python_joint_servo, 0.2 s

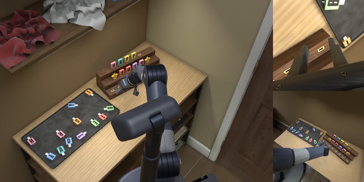R joints 16 60 66 41 49 -49, 666 -59 87, 33 42 -84, -18 91 38, 38. Torso joints 536. Base. Camera -463 421 1461, 59 -31 -74, -42 -91 4
arm.servo_j([0.280, 1.046, 1.158, 0.724, 0.849, -0.863])
arm.gripper.move(0.038)
torso.move(0.536)
base.move(0.000, 0.000, 0.000)

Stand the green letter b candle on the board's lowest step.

arm.servo_j([0.210, 1.042, 1.176, 0.626, 0.865, -1.143])
